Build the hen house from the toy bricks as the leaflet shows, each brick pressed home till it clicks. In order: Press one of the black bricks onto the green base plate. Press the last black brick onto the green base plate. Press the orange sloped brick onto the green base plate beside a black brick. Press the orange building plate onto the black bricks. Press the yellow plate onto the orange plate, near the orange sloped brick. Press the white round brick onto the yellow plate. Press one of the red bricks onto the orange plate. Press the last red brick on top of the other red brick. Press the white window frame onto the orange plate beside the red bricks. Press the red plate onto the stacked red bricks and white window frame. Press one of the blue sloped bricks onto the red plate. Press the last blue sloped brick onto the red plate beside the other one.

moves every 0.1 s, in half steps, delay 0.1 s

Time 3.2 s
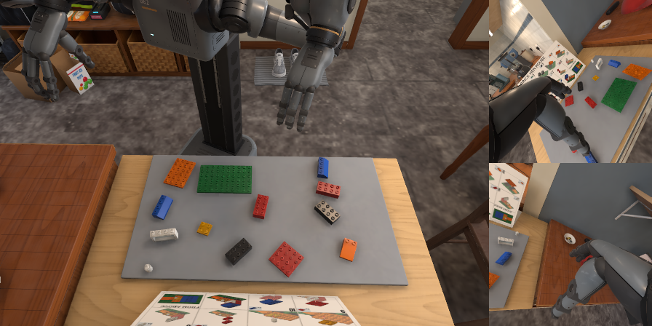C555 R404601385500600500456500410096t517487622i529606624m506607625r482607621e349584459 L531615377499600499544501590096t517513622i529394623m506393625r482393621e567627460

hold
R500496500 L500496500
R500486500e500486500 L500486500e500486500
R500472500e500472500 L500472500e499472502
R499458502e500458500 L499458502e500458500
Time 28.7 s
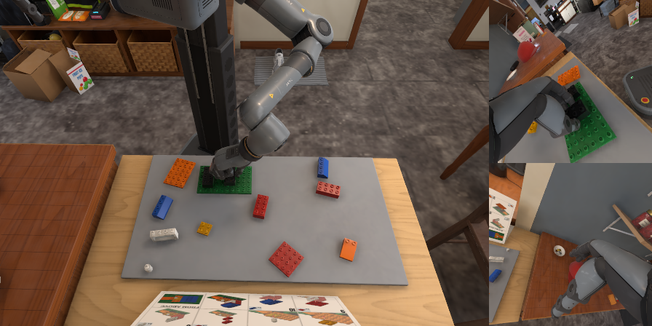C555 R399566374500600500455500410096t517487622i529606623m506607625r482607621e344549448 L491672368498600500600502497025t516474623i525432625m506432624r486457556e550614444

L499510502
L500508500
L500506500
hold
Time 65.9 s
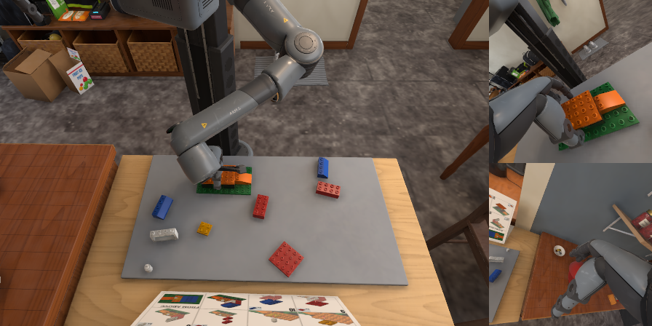C555 R399566374500600500455500410096t517487622i529606623m506607625r482607621e344549448 L481673368503600499511499401045t517495621i527412622m506456574r487460566e536602405

L500484500t500503502i500496503m500500501
L503468504
L517462515501500503500t500503502
L533468529500500504500
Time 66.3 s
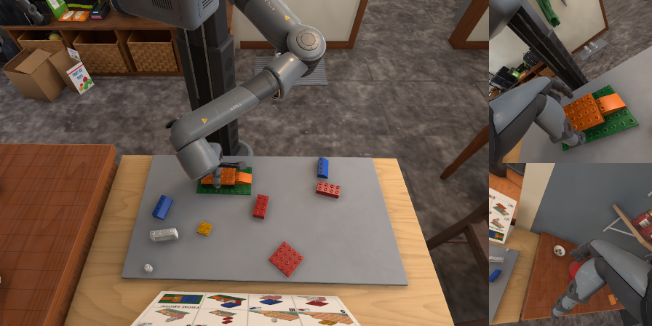C555 R399566374500600500455500410096t517487622i529606623m506607625r482607621e344549448 L482668368503600499511499401050t517498623i528408625m506456575r487460567e537600405

L535484533500500504500
L531502528500500504500
L519510516
L508510506502498501500
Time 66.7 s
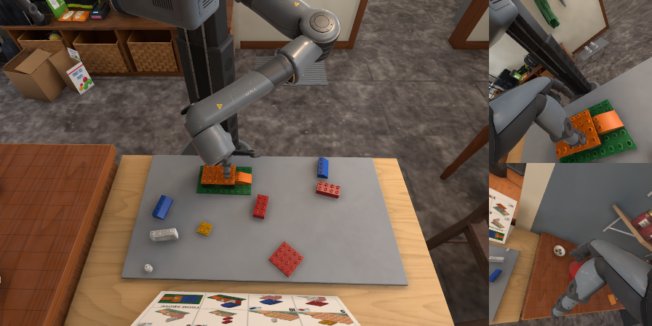C555 R399566374500600500456500410096t517487622i529606623m506607625r482607621e344549448 L489666375500600499511499401051t517499624i528408625m506456575r487460567e544594410

L500506500
hold
hold
hold
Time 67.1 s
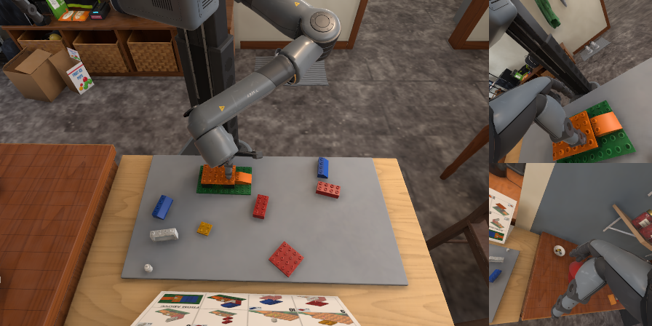C555 R399566374500600500455500410096t517487622i529606623m506607625r482607621e344549448 L489667375500600499512499401051t517499624i528408625m506456575r487460567e545593411

L500510500
L498520499501502503500
L498528499
L499534502
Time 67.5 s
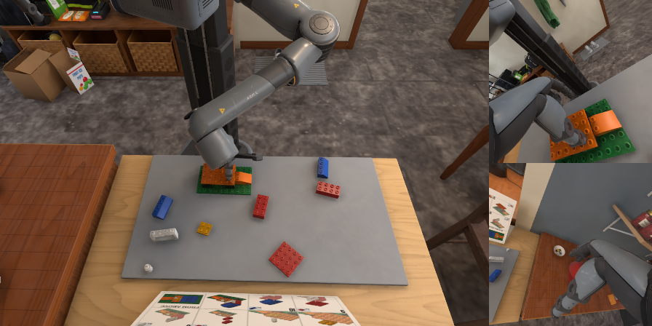C555 R399566374500600500455500410096t517487622i529606623m506607625r482607621e344549448 L489669374499600499511499401052t518500624i528408625m506456575r487460567e544595411

L501542503
L502544501
L503544499t500493501
L504542497513500500500t500491501
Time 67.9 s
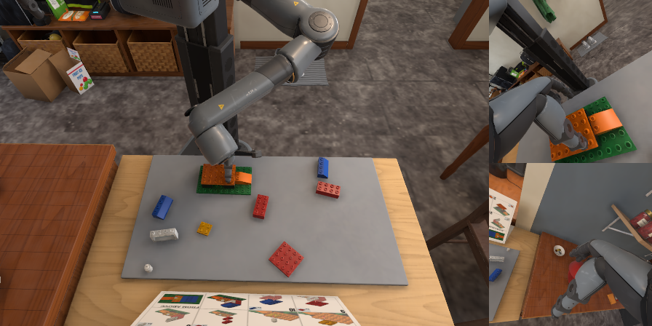C555 R399566376500600499456500410096t517487622i529606623m506607625r482607621e344549448 L488671375499600493511493401057t517506623i528408625m506456575r487460567e545595412

Lt500489501
Lt500489501
L505530498t500488501
L504518500t500488501
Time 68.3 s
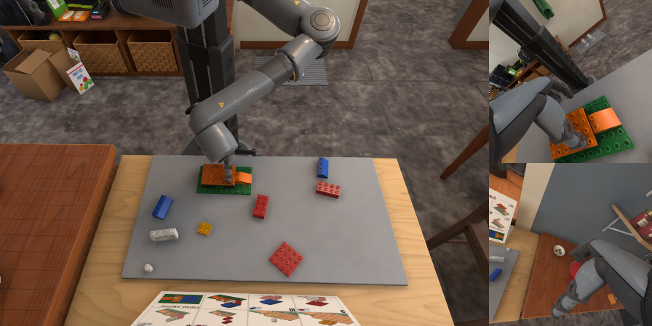C555 R399566376500600500456500410096t517487622i529606623m506607625r482607621e344550448 L488671375499600491512491401055t516504623i528408625m506456575r487460567e546595413

L503508499t501487501
L501500503t501487501
L500492504
L498488508t501488502
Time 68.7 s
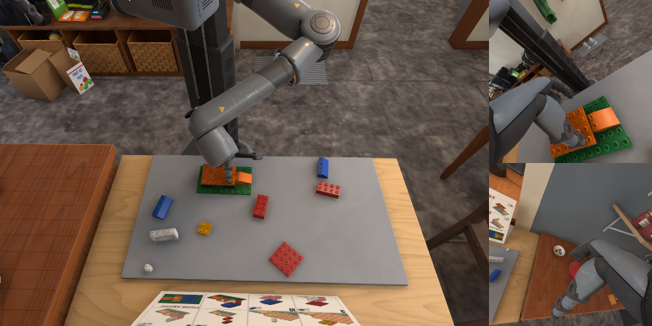C555 R398567374500600500455500411096t517487622i529606623m506607625r482607621e344550448 L489670374499600496511496401052t516500623i528408625m506456575r487460567e545594412

R501498503 L489490513
L473494518t501498501
L453496528t501502500
L438496536t500505499
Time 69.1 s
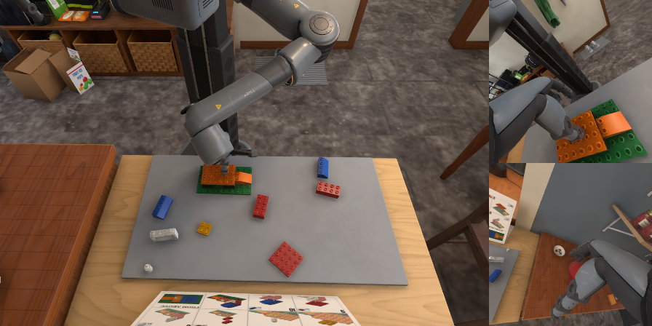C555 R399566374500600500455500410096t517487622i529606623m506607625r482607621e344549448 L485668377499600499511499401043t517491625i528408625m506456575r487460567e544595411

L442496532t500507499
L457498524t499506499
L478498514
L490500506
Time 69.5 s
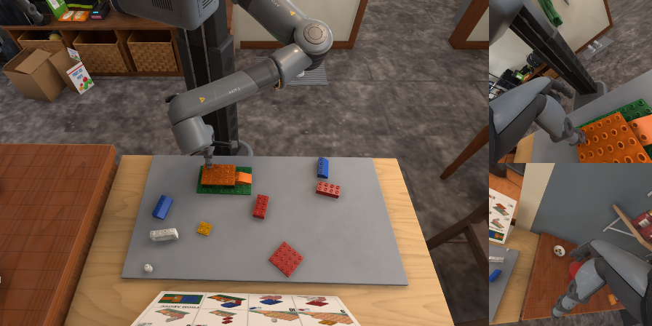C555 R399566374500600500455500410096t517487622i529606623m506607625r482607621e344549448 L474667383499600500511500401049t517498624i528408625m506456575r487460567e542599410

R500500500 L495510502t500501500
L497520501t500501500
L499528502
L500536500
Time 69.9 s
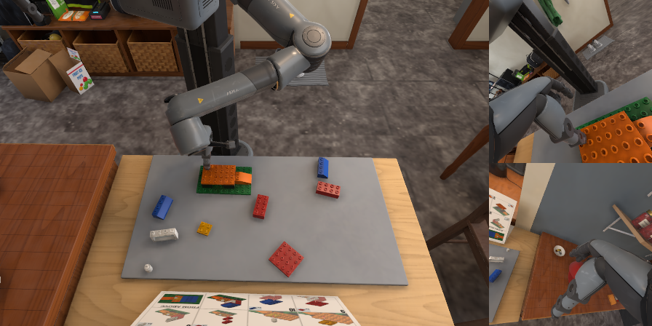C555 R399566374500600500456500410096t517487622i529606623m506607625r482607621e344549448 L473669384499600499511499401050t517499624i528408625m506456575r487460567e541600410

L503542499
L504546497
L503546493
hold
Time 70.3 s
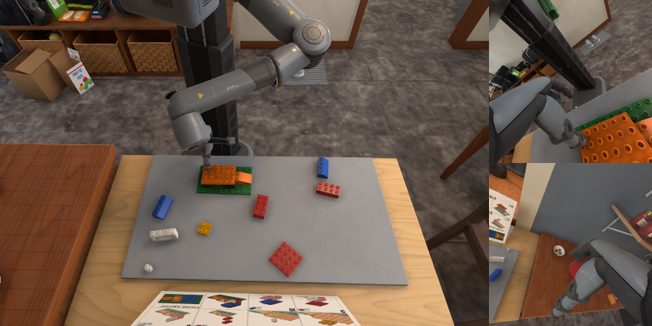C555 R399565376500600499456500410096t517487622i529606623m506607625r482607621e344549448 L473670385499600493512493401053t517502623i528408625m506456575r487460567e541601411

L504544491t499497501
L504542491
L504532491t499496501
L503520488
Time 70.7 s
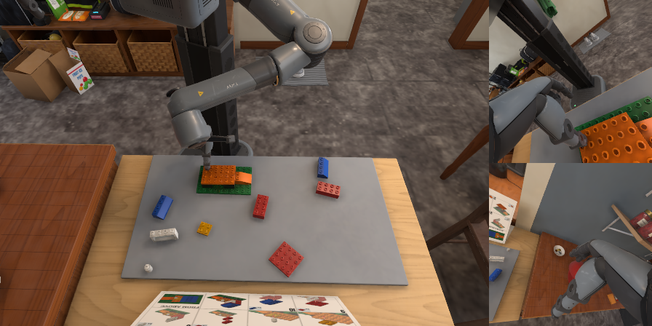C555 R399566376500600499456500410096t517487622i529606623m506607625r482607621e344549448 L473671385499600491512491401054t517502623i528408625m506456575r487460567e542600411

L503510488t499495502
L502502492t499495501
L502496496
L501490498t499499500
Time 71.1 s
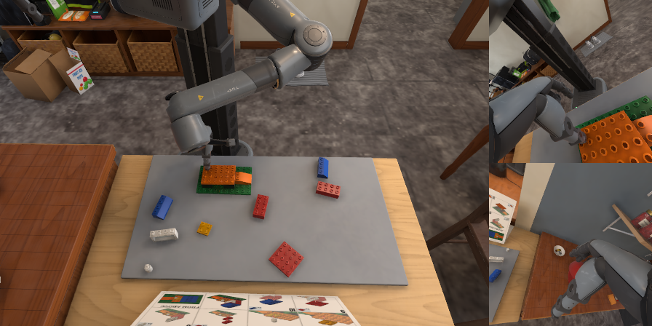C555 R398566374500600500455500411096t517487622i529606623m506607625r482607621e344550448 L473670384499600496511496401049t517498624i528408625m506456575r487460567e541600410

R502500501 L500486500
L502488501t500502500
L502494501t501503499
hold
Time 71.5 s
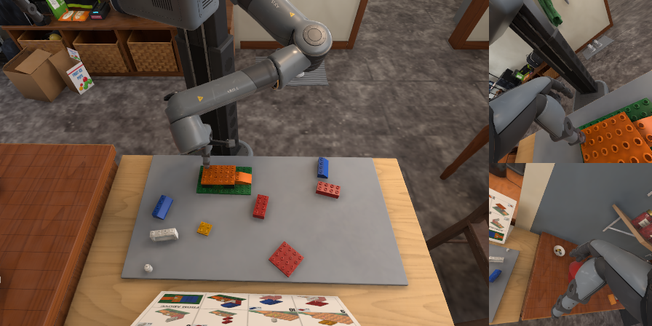C555 R399566374500600500455500411096t517487622i529606623m506607625r482607621e344549448 L473667384499600499511500401049t516498624i528408625m506456575r487460567e541600410

hold
hold
L512500497e506486501
L529500492
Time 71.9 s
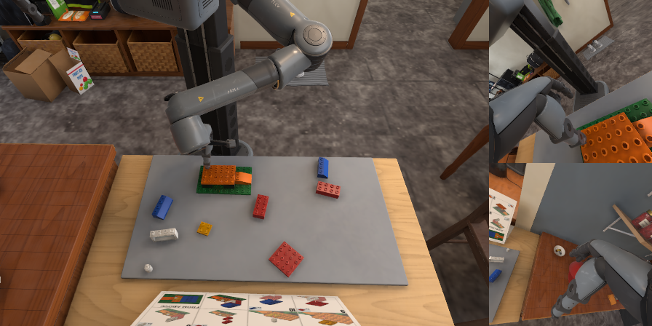C555 R399566374500600500455500410096t517487622i529606623m506607625r482607621e344549448 L473667384498600500511500401051t517500623i528408625m506456575r487460567e541600410

L552500485
R499500502 L564500482
L559500484
L542500487501500498500
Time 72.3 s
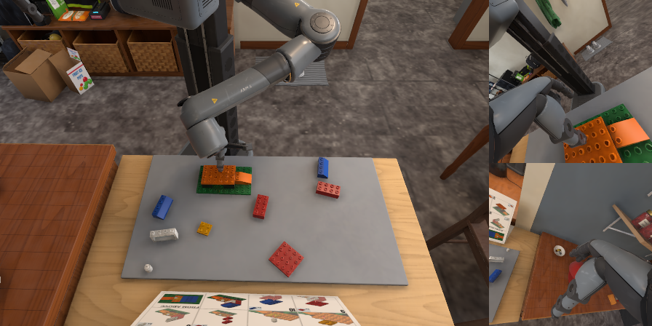C555 R399566374500600500455500410096t517487622i529606623m506607625r482607621e344549448 L485667380498600500511500401051t517500623i528408625m506456575r487460567e545594412

L523498493
R498502499 L510502498
L504510500
L502518501
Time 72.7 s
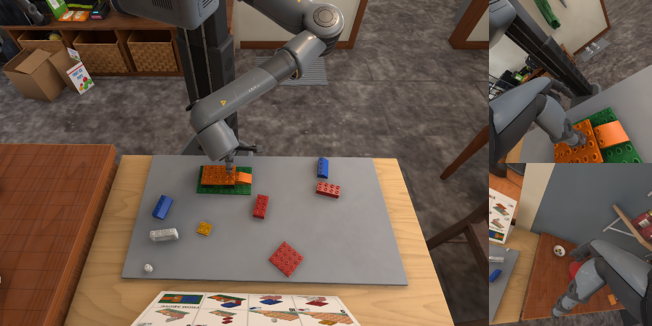C555 R399566374500600500456500410096t517487622i529606623m506607625r482607621e344549448 L489667379499600500511500401051t517500623i528408625m506456575r487460567e547592413

L500526500
L500536500
L502544501
L502544496t498499501
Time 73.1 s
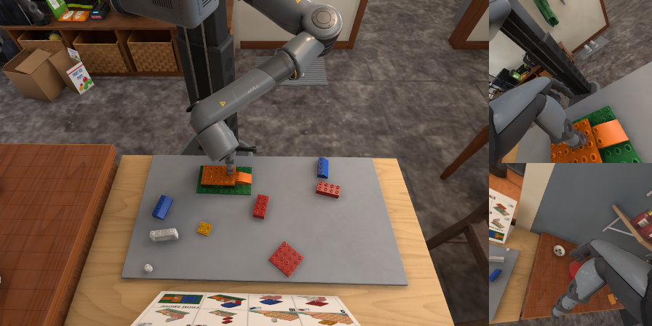C555 R398566376500600500456500410096t517487622i529606623m506607625r482607621e344549448 L489670379500600497511497401052t518501623i528408625m506456575r487460567e546593413

L504544495t498498501
L505544494t497497501
hold
L504540491t496495501
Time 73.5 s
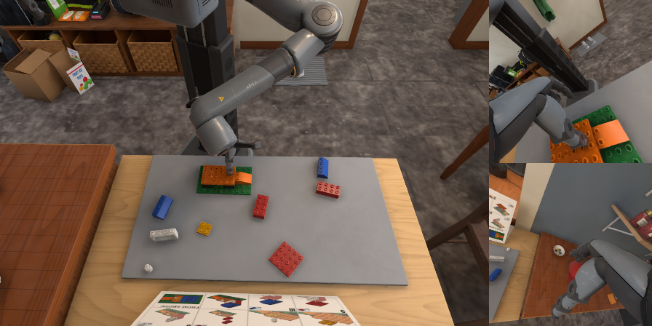C555 R398566376501600499456500410096t517487622i529606623m506607625r482607621e344549448 L489671380501600492511492401054t519502623i528408625m506456575r487460567e547593414

L504530491
L506520492t495494501
L503510493
L503502495
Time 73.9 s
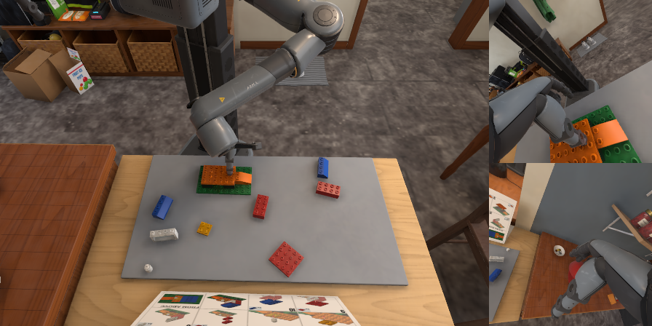C555 R399566375500600500455500410096t517487622i529606623m506607625r482607621e344549448 L489670379501600494511494401051t517500624i528408625m506456575r487460567e547592414

L499494497t497496500
L498488499
L497486501t500499500
L501488503t502503500
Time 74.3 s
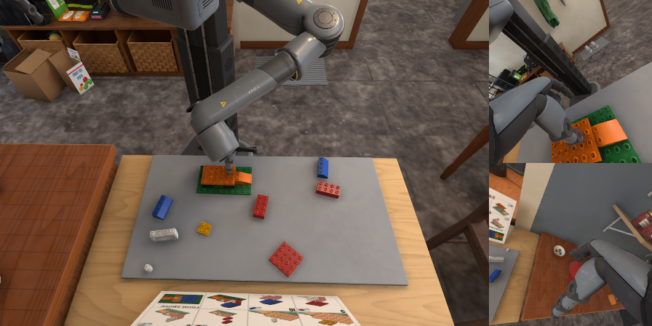C555 R399566374500600500455500410096t517487622i529606623m506607625r482607621e344549448 L489668379499600499511499401047t514496624i528408625m506456575r487460567e547592413

L502494501
R502500501
L500500500
Lt501501500
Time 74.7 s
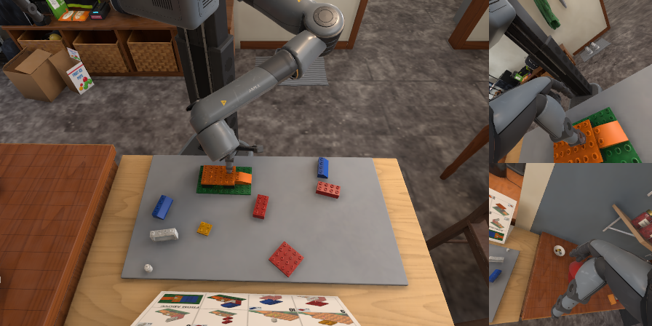C555 R399566374500600500455500410096t517487622i529606623m506607625r482607621e344549448 L490667379499600500511500401050t516499624i528408625m506456575r487460567e547592413

hold
hold
L497498492500494500500t500497498i500504497
L492498480500486500500t500493493i499510489
R498502499 L487496463500474500500t500489486i499512485
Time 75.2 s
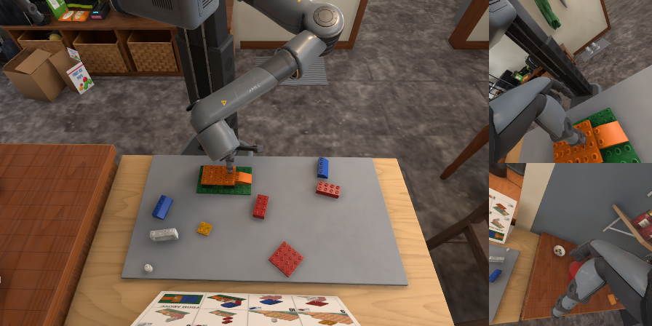C555 R399566374500600500455500410096t517487622i529606623m506607625r482607621e344549448 L489667379499600500513500401049t517498624i528409625m506456575r487460567e547592413

L482492445498462499500t500489486i499511488
L477488429498450499500t500491490i500503494
L474488421500442500500t500497496i500503498
L474490416500440500500t500497498i500502499
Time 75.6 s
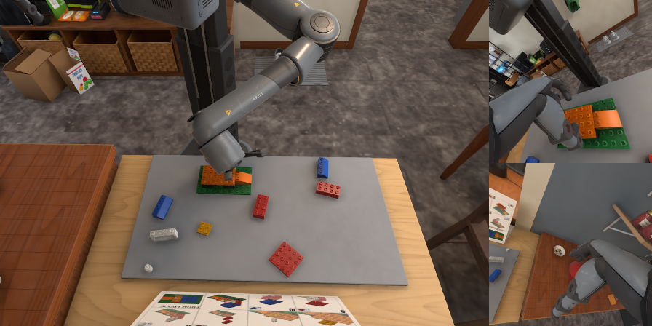C555 R399566374500600500456500410096t517487622i529606623m506607625r482607621e344549448 L486665367499600500539500408028t517484609i527424610m506456575r487460567e544595410

L474492416500440500500t500499500i499505499m500500499
L474502416497440501500i500501500m500499500
L474510416497440501500t500497499i500503499m500500499r500500499e474512481
L474516416498440499500t500499500i500499500m500500501r500501500
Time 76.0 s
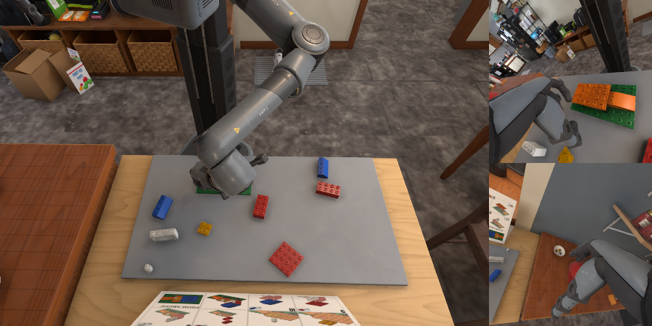C555 R399566374500600500455500410096t517487622i529606623m506607625r482607621e344549448 L481664349499600500575501434024t517482608i526427609m506456575r487460567e538599406

L476518417498442499500r500501500
L476524426498448499500r500500501
L481526439497456501500
L488526461496470500500r500499500
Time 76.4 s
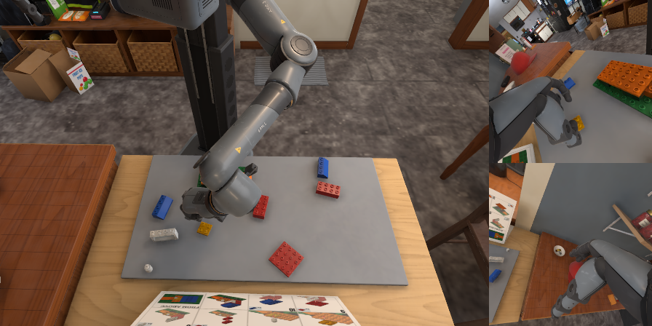C555 R399566374500600500455500410096t517487622i529606623m506607625r482607621e344549448 L475668332499600501595501470023t517481608i526426609m506456575r487460567e530602401

L494526479496484498500
L497520492498494499500
L499512497
hold
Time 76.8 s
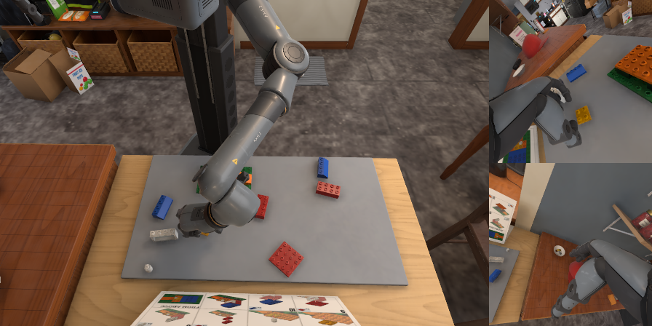C555 R399566374500600500455500410096t517487622i529606623m506607625r482607621e344549448 L474673326499600500599501485024t517481608i526426609m506456575r487459567e527605400

L502502501
hold
hold
hold
L499514502
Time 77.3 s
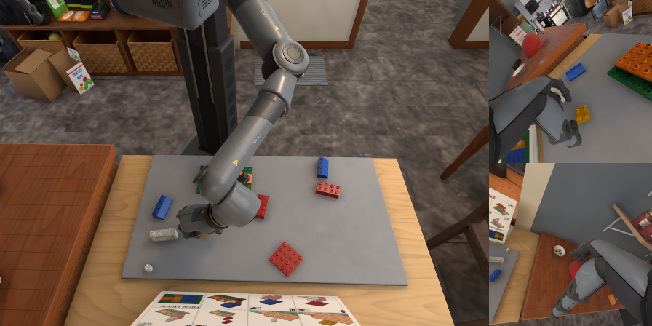C555 R399566374500600500455500410096t517487622i529606623m506607625r482607621e344549448 L474673326499600499599501485024t517481608i526426609m506456575r487459567e527605400

L499528502
L499538502
L499536502
L499526502
